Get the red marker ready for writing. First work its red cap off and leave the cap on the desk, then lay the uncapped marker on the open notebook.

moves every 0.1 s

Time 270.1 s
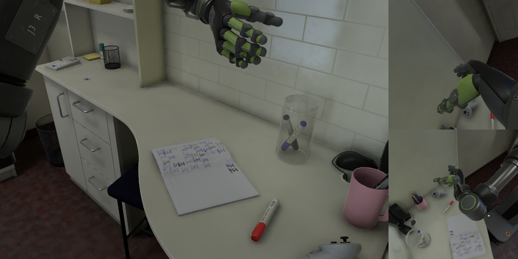C530 R530535393591520464460517410083t516498613i525600610m507602614r489602610l471598591e449505380

R499499500
R500509499497495504500t500506500i500495502m500494500r500494501l501496502
R502526498492487510500t500512500i500490503m500488500r500489501l501492504
R503537497489482514500i500490503m500488500r500489501
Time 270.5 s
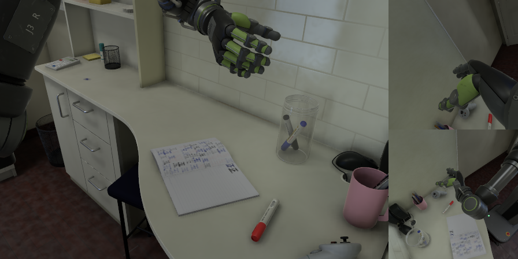C530 R531542393593526473470507405072t516506614i525594612m507594614r489594611l471593593e449504379

R504539497488480515500t500511500i500490502m500488500r500488500l500493503
R504539497488480516500t500511500i500489502m500488500r500488500l500492503
R504539498488480516500t500511500i500490501m500488500r500488500l500492503
R504539498488480516500t500510500i500491501m500488500r500489500l501493502
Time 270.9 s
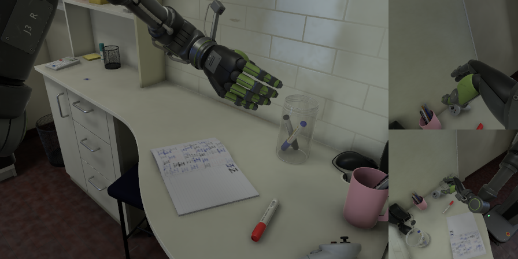C530 R533560392590544494500485401047t516518614i525582614m506580614r489580611l471584597e449502375

R505540497488480516500t500509500i500490501m500495500r500495500l501492502
R505540497489481516500t500508500m500495500r500495500l501492502
R505540498489481516500t500504499i499500500l500494501e508502496
R505539498488480516500t501513496i499497500m500493499r500498500
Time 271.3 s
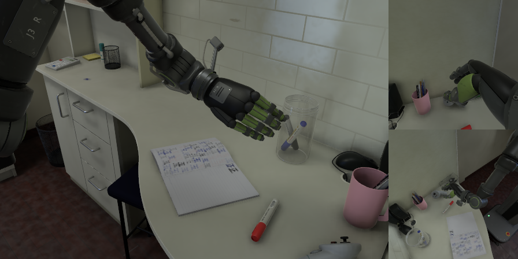C530 R536577391577563508533472410033t516526613i525576614m506574614r489574611l472575599e453503373

R505539498488480516500t500502500i500499500m500499500
R505539498488480516500t501507499i500497500m500498500
R506539499488480516500t500496502m500502500l500501500
R506538499488480515500t500497501l500499500
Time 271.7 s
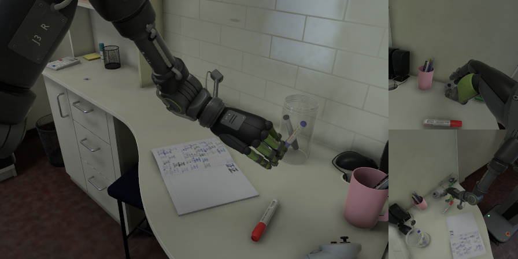C530 R538595391556581515564469429026t517530613i524573614m506572614r489574611l472575599e459506371

R506539499489481515500
R506539499488481515500l500499500
R507538499488480515500l500499500
R505529499491485512500
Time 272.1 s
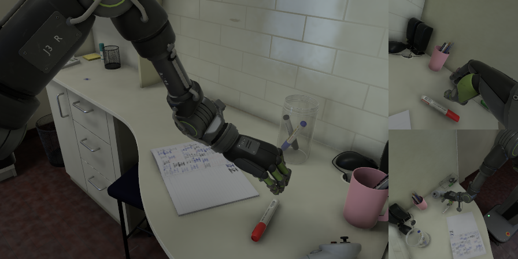C530 R540612390533594512586475456029t516527613i524573614m506573614r489574611l472573599e466512371

R502512500
hold
hold
hold
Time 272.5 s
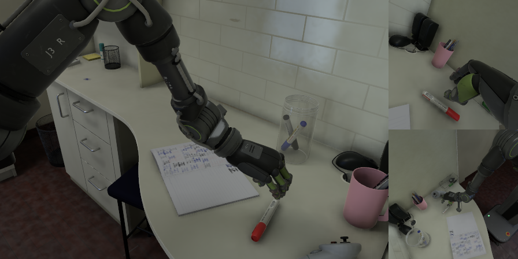C530 R541614390530595511588477458029t516527613i524573614m506573614r489574611l472573599e468513371

hold
hold
R499498501
hold
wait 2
